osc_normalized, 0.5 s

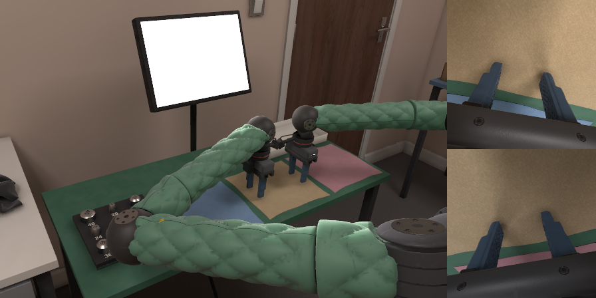R 738 76 20, 0 0 -100, 97 23 0, 49. L 696 250 20, 0 0 -100, -97 -24 0, 49. Base. Camera -249 696 727, 83 -29 -48, -31 -95 4

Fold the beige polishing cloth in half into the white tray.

[-0.007, -0.009, 0.010, 0.000, 0.000, 0.000, 0.10, 0.000, 0.000, 0.000, 0.000, 0.000, 0.000, 0.11, 0.000, 0.000, 0.000]
